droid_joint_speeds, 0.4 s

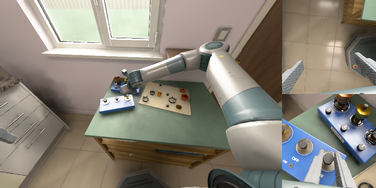R joints 100 22 -111 111 -123 58 76, 658 8 866, 50 25 -83, 44 -90 0, 26. L joints 0 89 31 133 111 -113 47, 331 467 1025, 0 0 -100, 0 -100 0, 128. Torso joints 622. Base. Head -10 43. Camera 136 -12 1351, 71 -12 -69, -17 -99 0

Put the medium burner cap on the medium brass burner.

[-0.06, -0.01, -0.01, -0.01, -0.07, 0.00, 0.02, 1.00, 0.00, 0.00, 0.00, 0.00, 0.00, 0.00, 0.00, 0.00, 0.000, 0.000, 0.000, 0.000, 0.00, 0.00]
